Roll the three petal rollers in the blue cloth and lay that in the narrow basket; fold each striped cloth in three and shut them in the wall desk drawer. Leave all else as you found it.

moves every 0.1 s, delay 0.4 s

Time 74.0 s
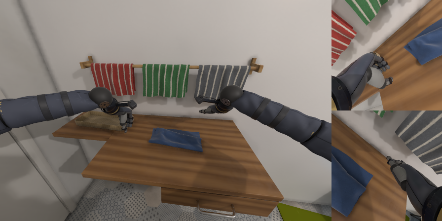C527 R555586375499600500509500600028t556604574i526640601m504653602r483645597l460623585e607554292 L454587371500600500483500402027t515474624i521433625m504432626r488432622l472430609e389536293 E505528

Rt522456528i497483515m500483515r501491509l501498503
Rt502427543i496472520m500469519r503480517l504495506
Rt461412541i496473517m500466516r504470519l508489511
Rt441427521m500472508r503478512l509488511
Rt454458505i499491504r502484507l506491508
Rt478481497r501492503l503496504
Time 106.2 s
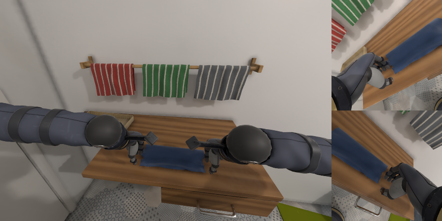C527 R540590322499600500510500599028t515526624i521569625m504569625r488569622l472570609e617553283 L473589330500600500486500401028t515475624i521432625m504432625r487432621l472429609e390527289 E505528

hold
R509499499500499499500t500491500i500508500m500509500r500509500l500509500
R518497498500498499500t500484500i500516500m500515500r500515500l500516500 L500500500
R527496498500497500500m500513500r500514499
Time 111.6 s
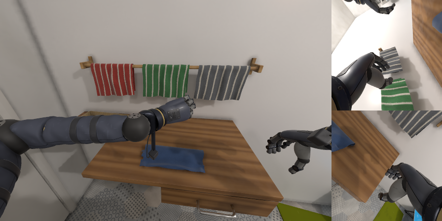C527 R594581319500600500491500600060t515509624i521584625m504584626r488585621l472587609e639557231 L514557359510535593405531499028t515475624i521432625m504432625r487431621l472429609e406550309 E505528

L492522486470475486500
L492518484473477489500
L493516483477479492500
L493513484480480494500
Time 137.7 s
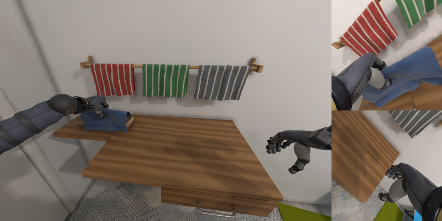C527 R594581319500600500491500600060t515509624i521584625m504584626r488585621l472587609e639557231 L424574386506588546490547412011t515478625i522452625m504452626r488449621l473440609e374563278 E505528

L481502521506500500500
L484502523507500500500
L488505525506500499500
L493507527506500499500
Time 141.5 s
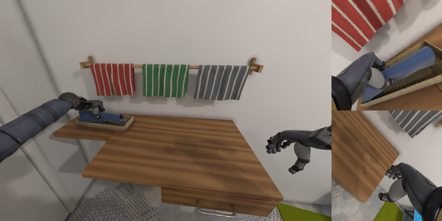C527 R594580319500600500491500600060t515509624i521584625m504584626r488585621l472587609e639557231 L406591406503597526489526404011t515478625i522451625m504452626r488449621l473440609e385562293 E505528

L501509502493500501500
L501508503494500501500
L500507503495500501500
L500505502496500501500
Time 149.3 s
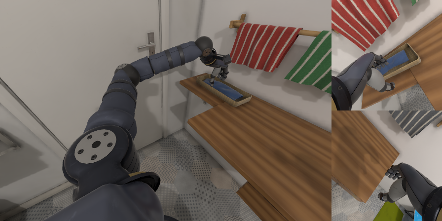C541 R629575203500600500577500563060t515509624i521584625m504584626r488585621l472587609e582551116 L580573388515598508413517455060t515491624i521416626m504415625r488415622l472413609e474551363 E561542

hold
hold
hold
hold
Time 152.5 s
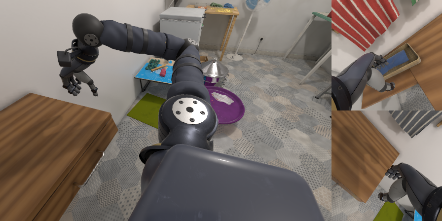C548 R421572334500600500400500504060t515509624i521584625m504584626r488585621l472587609e513549368 L336571163483598504596517476060t515491624i521416626m504415625r488415622l472413609e431549112 E422548

hold
hold
hold
hold
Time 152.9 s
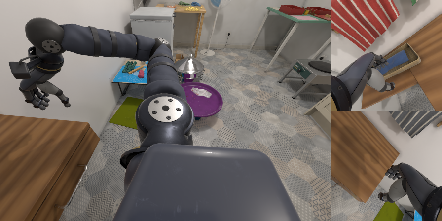C548 R406572322500600500401500489060t515509624i521584625m504584626r488585621l472587609e493549369 L347571140483598502598517491060t515491624i521416626m504415625r488415622l472413609e449549103 E414548

E508498
E527495
E556490
E588485
E617480
E639476
E654473
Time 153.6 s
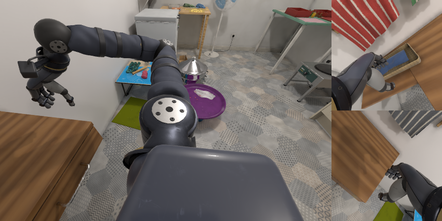C547 R416573330500600500400500498060t515509624i521584625m504584626r488585621l472587609e506549369 L339571154483598503597517481060t515491624i521416626m504415625r488415622l472413609e438549108 E419547

E660472
E656472
E644475
E623478
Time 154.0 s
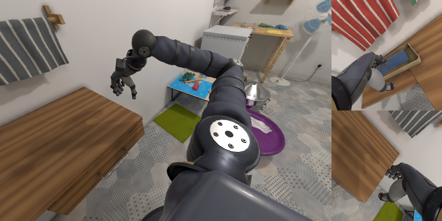C541 R481575358500600500414500551060t515509624i521584625m504584626r488585621l472587609e578551344 L324573249487598512573517433060t515491624i521416626m504415625r488415622l472413609e383551158 E451542

E595483
E562489
hold
hold
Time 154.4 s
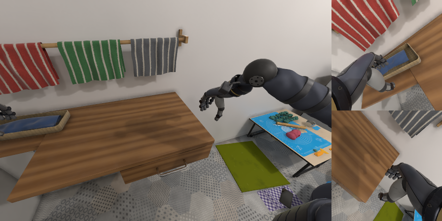C535 R562577343500600500462500592060t515509624i521584625m504584626r488585621l472587609e632554273 L371575349497598517518517403060t515491624i521416626m504415625r488415622l472413609e364554241 E488535

hold
hold
hold
hold
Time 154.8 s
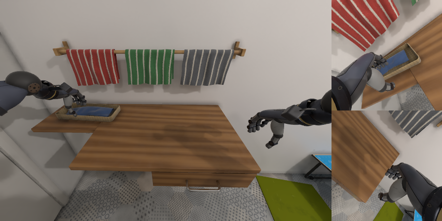C532 R585578328500600500482500598060t515509624i521584625m504584626r488585621l472587609e638555245 L399576374500598517498517402060t515491624i521416626m504415625r488415622l472413609e370554269 E500533

hold
B499500504
B498500514
B495500527
L498500499 B493500541
R498499500 B491500553
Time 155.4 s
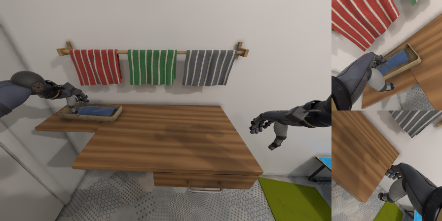C532 R585578327500600500482500598060t515509624i521584625m504584626r488585621l472587609e638555244 L400576374500598517497517402060t515491624i521416626m504415625r488415622l472413609e370554269 E500533

B490499562
L499500499 B488499569
B487499573
B487499575
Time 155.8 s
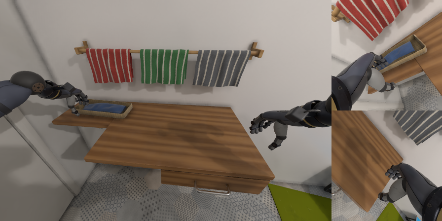C532 R585578327500600500482500598060t515509624i521584625m504584626r488585621l472587609e639555241 L400576374500599517497517402060t515491624i521416626m504415625r488415622l472413609e372554273 E500533

B487499575
R500500501 L500500500 B487499572
B488499566
B490499557
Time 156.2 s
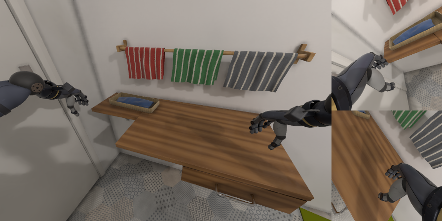C532 R585578327500600500482500598060t515509624i521584625m504584626r488585621l472587609e638555244 L399576374501598517497517402060t515491624i521416626m504415625r488415622l472413609e370554269 E500533

B492499547
R501501500 L502500501 B494500536
R501501499 L502500501 B496500523
R501500499 L502500501
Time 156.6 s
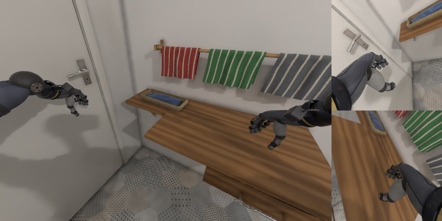C532 R585578328500600500482500598060t515509624i521584625m504584626r488585621l472587609e639555245 L399576374501598517497517402060t515491624i521416626m504415625r488415622l472413609e371555269 E500533

R502500499 L502500501 B492500501
B480500499
B466500499
B454500499
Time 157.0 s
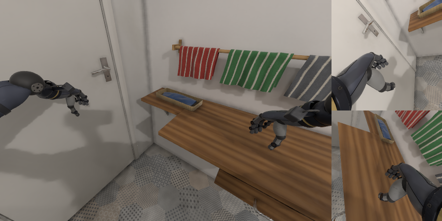C532 R585578327500600500482500598060t515509624i521584625m504584626r488585621l472587609e639555244 L400576374501598518497518402060t515491624i521416626m504415625r488415622l472413609e371555269 E500533

B445500499
B441500499
B440500499
B443500499
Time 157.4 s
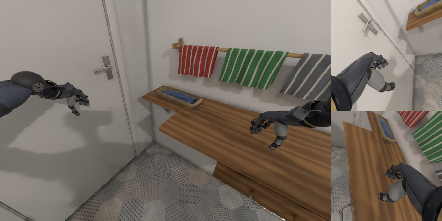C532 R586578327500600500482500598060t515509624i521584625m504584626r488585621l472587609e639555244 L400577374501599517497517402060t515491624i521416626m504415625r488415622l472413609e371554269 E500533

B450500499
B460500500
B473500500
B487500500
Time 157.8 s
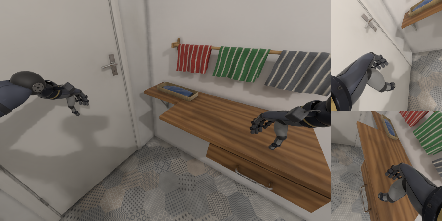C532 R586578327500600500482500598060t515509624i521584625m504584626r488585621l472587609e638555244 L400576374501598517497517402060t515491624i521416626m504415625r488415622l472413609e371555270 E500533

B496500495
B498500485
B496500471
L502498499 B493500458
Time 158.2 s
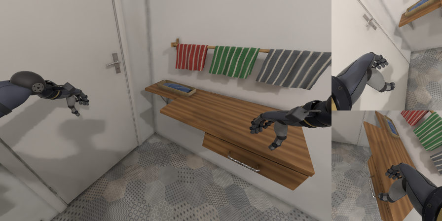C532 R586578327500600500482500598060t515509624i521584625m504584626r488585621l472587609e638555245 L400576374501598518497518402060t515491624i521416626m504415625r488415622l472413609e370555271 E500533

R502499498 L503498500 B491500447
B490501438
B489501431
B488501426
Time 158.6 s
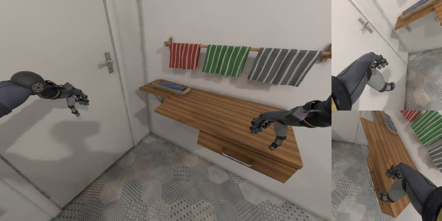C532 R586578327500600500482500598060t515509624i521584625m504584626r488585621l472587609e639555244 L400576374501598517497517402060t515491624i521416626m504415625r488415622l472413609e371554270 E500533

R501500499 L501499499 B488501424
B488501424
L500500500 B488501427
B489501432
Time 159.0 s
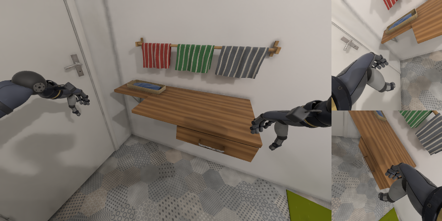C532 R586578327500600500482500598060t515509624i521584625m504584626r488585621l472587609e638555248 L400576374501599517497517402060t515491624i521416626m504415625r488415622l472413609e369554267 E500533

B490501440
R499500500 B492501450
B493500461
L498500500 B495500473
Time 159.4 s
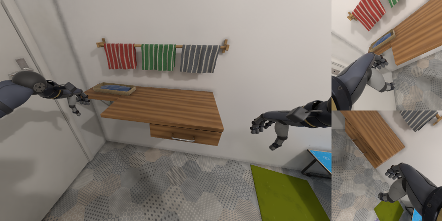C532 R586578327500600500482500598060t515509624i521584625m504584626r488585621l472587609e638555247 L401576374500599517497517402060t515491624i521416626m504415625r488415622l472413609e369554267 E500533

R498499501 L498500499 B498500486
L497500499
hold
hold
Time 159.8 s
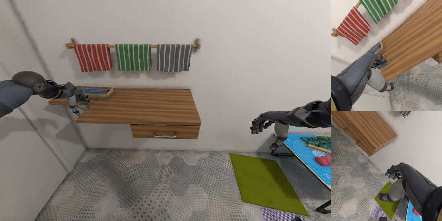C532 R586578327500600500482500598060t515509624i521584625m504584626r488585621l472587609e638555243 L400576374500599517497517402060t515491624i521416626m504415625r488415622l472413609e371554270 E500533

hold
hold
hold
R499500500t500501500i500499500m500499500r500499500 Lt500499500m500501500r500501500
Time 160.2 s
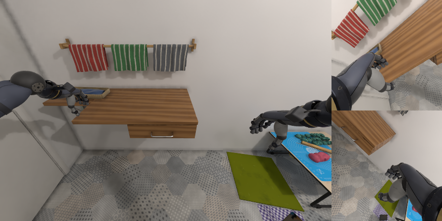C532 R586578327500600500482500598060t515509624i521584625m504584626r488585621l472587609e639555244 L400576374500599517497517402060t515491624i521416626m504415625r488415622l472413609e371554269 E500533

R495501502501500500500t500510500i500490500m500491500r500490500l500491500 L502499500500503503500t500490500i500509500m500509500r500509500l500508500
R491502504t500512500i500488500m500488500r500488500l500488500 L504498500500506507500t500488500i500511500m500512500r500512500l500511500
R486503506502501500500t500511500i500488500m500488500r500488500l500490499 L505498501500509510500t500493500i500507500m500507500r500507500l500506499
R482504507503501500500t500509500i500495500m500494500r500495500l500491500 L506498501501512512500t500496500m500501500r500505500l500505499
R480504507503501501500t500502500i500495500m500495500r500496500l500495500 L507497501501513514500t500499500i500504500m500503500l500502500
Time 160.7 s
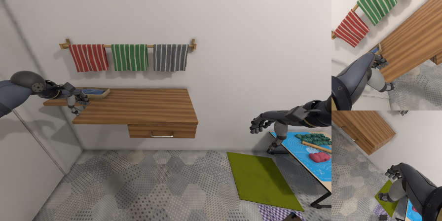C532 R586578327500600500482500598059t515510624i521584625m504584626r488585621l472587609e639555244 L400576374501598517497517402060t515491624i521416626m504416625r488415622l472413609e371554270 E500533

R480504507503501501500t500503500r500496500l500497500 L507497501500513514500t500497500l500503500
R480504508503501500500i500499500 L508497501500513514500m500502500
R480504508503501500500t500509498i500496499m500497499 L507497501500513513500m500501500
R480503508503501500500t500502500i500499500m500499500 L507497500501513513500
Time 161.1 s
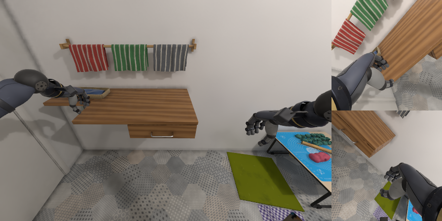C532 R579579330499600504483496599031t515524624i521571625m504570626r488571621l472572609e637555250 L402575374487597519479516403040t515480624i521425626m504425625r488427622l473424609e372554272 E500533

R480504508503501501500m500501500 L507498500501513514500
R480504508503501501500m500501500 L507498500501513514500
R481504508503501500500 L506498501500512513500
R481504507503501500500t500499500 L506498500500512513500
